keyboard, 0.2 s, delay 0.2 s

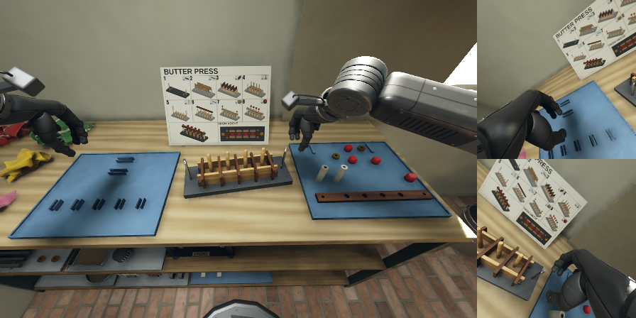R 166 328 388, -1 100 -2, -10 2 100, 36, tips 15 21 124, 24 72 126, 7 72 125, -10 41 66, -21 39 59. L -376 259 303, 0 100 0, 16 0 -99, 26, tips 15 -26 124, 24 -67 126, 7 -68 125, -10 -40 66, -21 -39 60. Base. Head 6 37. Camera 498, -1 72 70, 100 1 0

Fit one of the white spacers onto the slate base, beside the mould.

R> d35 f18 s7 x1 L> x1
